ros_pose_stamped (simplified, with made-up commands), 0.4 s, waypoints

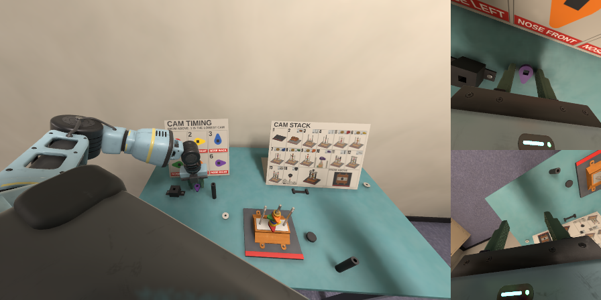R 445 -345 319, 0 0 -100, -18 98 0, 70. L 412 354 13, 1 0 -100, 57 -82 1, 40. Base. Camera 93 39 597, 68 35 -65, 46 -89 0
right_pose: {position: {x: 0.4455, y: -0.3449, z: 0.3194}, orientation: {x: 0.088, y: -0.996, z: 0.000, w: 0.002}}
right_gripper: {position: 0.0698}
left_pose: {position: {x: 0.4115, y: 0.3545, z: 0.0129}, orientation: {x: 0.954, y: 0.301, z: 0.004, w: 0.002}}
left_gripper: {position: 0.0398}
base: {forward: 0.0000, left: 0.0000, turn_left: 0.000}

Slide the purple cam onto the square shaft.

right_pose: {position: {x: 0.4455, y: -0.3446, z: 0.3193}, orientation: {x: 0.091, y: -0.996, z: 0.000, w: 0.005}}
left_pose: {position: {x: 0.4115, y: 0.3546, z: 0.0157}, orientation: {x: 0.952, y: 0.306, z: 0.002, w: 0.003}}
left_gripper: {position: 0.0210}
base: {forward: -0.0001, left: -0.0002, turn_left: 0.000}
